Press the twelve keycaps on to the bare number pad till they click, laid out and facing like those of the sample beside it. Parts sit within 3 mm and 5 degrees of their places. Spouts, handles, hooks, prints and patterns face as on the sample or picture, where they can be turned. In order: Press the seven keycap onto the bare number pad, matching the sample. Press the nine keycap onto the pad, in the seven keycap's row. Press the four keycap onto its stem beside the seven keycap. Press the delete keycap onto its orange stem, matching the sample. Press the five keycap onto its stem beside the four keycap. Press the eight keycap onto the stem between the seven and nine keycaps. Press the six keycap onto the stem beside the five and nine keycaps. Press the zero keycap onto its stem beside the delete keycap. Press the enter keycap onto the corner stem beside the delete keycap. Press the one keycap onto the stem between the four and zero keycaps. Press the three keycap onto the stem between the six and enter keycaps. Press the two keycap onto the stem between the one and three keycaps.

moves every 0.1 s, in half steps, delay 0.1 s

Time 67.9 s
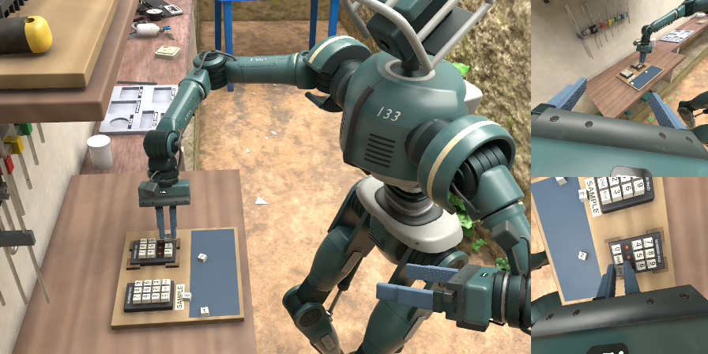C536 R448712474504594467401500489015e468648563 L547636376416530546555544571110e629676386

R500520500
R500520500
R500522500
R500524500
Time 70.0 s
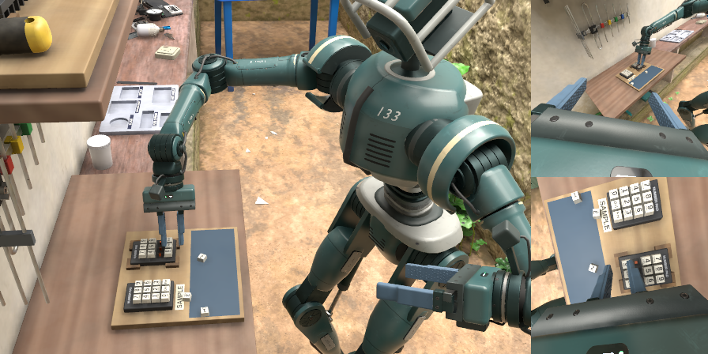C536 R454710462506590457401500487027e468650558 L547636376416530546555544571110e629676386

R555498395473496497500e498522448
R555500395472496496500e500522445
R555502395472496496500
R554506401474496495500
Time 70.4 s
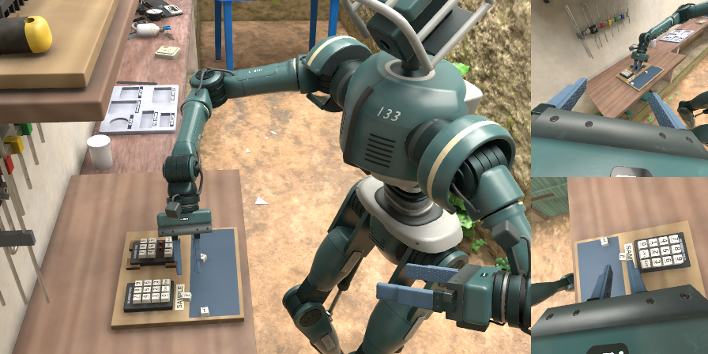C536 R465710442509581442401500484027e468654550 L547636376416530546555544571110e629676386

R540508421479498496500
R527508446485498497500
R512506474
R504502493497500501500
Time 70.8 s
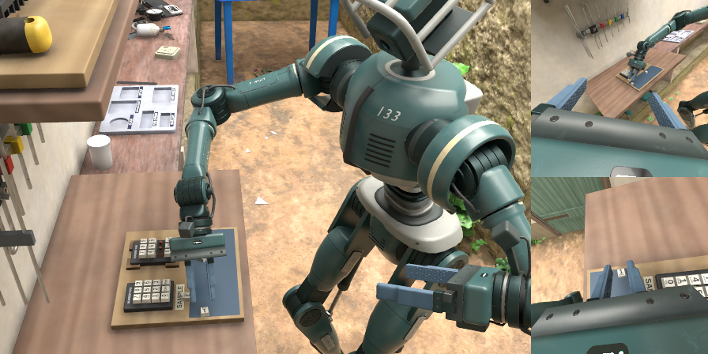C536 R473711427513572432402501482027e470661539 L547636376416530546555544571110e629676386

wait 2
R500500500
hold
R500508500
R500522500
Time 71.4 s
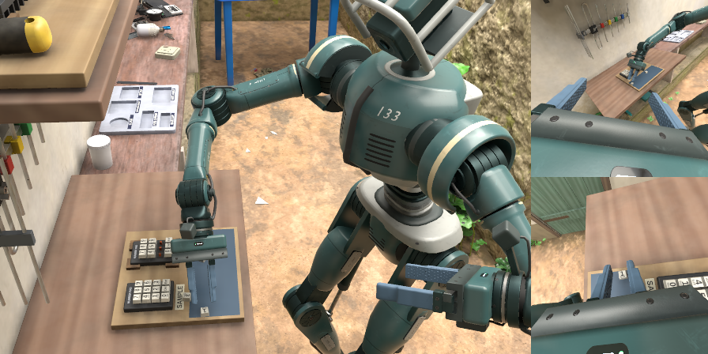C536 R473712427513572432402500482027e470661539 L547636376416530546555544571110e629676386

R500532500
R500528500
R500520500
hold
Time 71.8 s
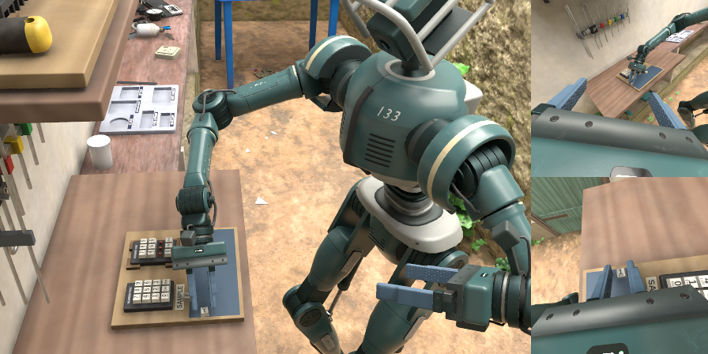C536 R473717427513572432402501482027e471663538 L547636376416530546555544571110e629676386

R500504500500500500483
hold
hold
hold
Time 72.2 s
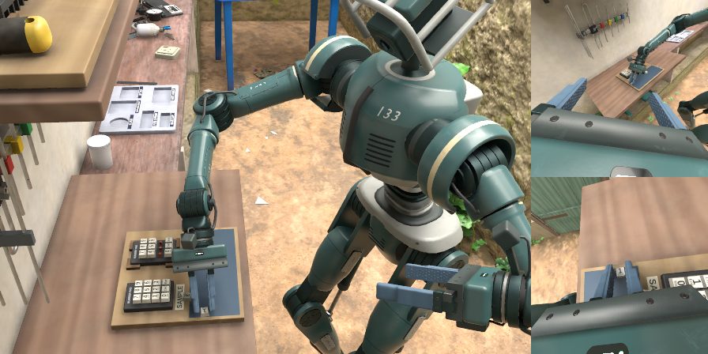C536 R473718427513572432402500482015e471664538 L547636376416530546555544571110e629676386

hold
hold
R499488502500502500494
R497466505500506500504
R488454514500518500500
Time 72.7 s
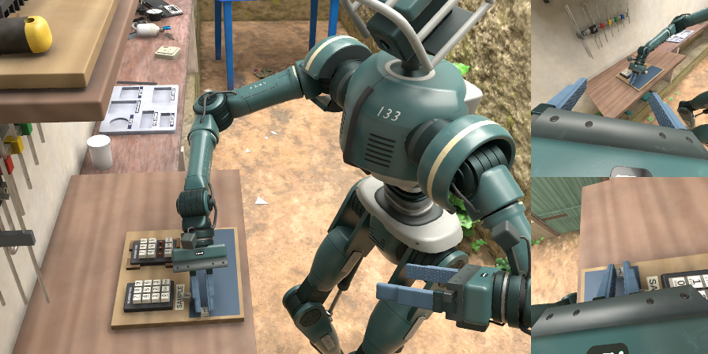C536 R473716427512572432401500483015e470662539 L547636376416530546555544571110e629676386

R478462526500534500500
R466478540502548501500
R460492550500560500500
R455498554500570500500
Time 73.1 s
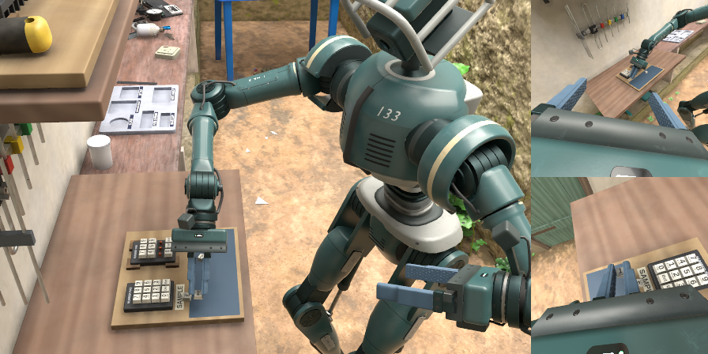C536 R467709434492573432401500511015e469660547 L547636376416530546555544571110e629676386

R452500554500572500500
R451498556500572500500
R452500557500572500500e506520502
R452500557500574500500e504516493
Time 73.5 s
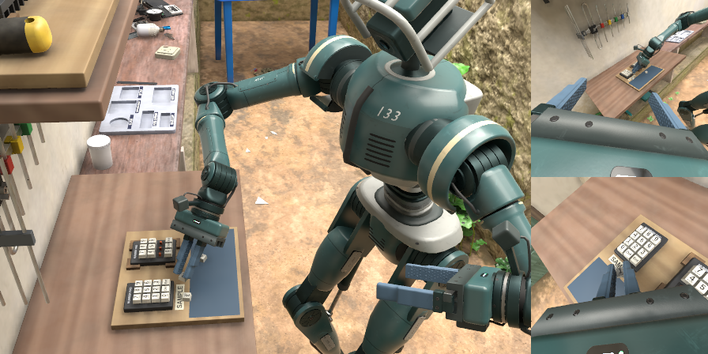C536 R457709446459572445420500560015e471665551 L547636376416530546555544571110e629676386

R455502557500572500500e506516484
R455502557500572500500
R456504559500572500500
R461504551500562500500e497494472
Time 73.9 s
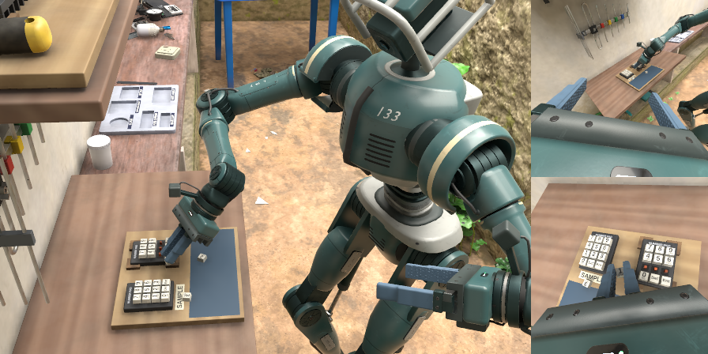C536 R448709458436572473462500592015e472669547 L547636376416530546555544571110e629676386

R473504537502546501500e491476477
R483502522502528501500e492478483
hold
hold
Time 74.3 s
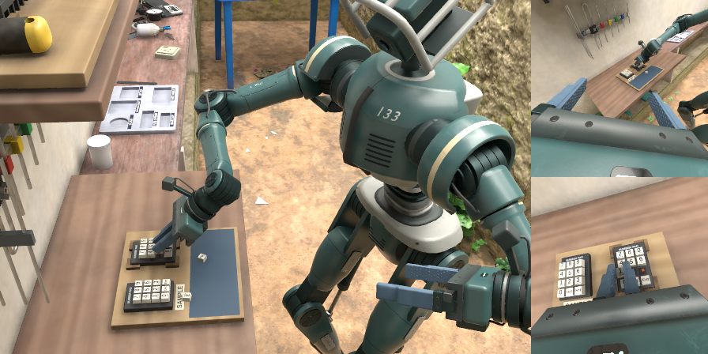C536 R442710465431572493490500599015e471666544 L547636376416530546555544571110e629676385

hold
R501504498
R503508499e497492501
R502516501e496488499
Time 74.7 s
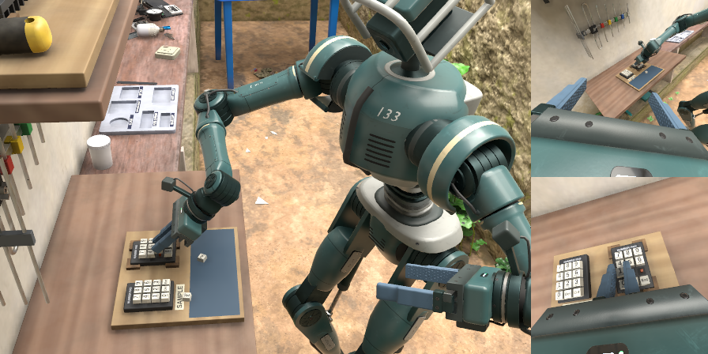C536 R442711465431572494490499600015e471666543 L547636376416530546555544571110e629676385

R499520502e497492501
R500524500e500500500
R500522500
R500526500
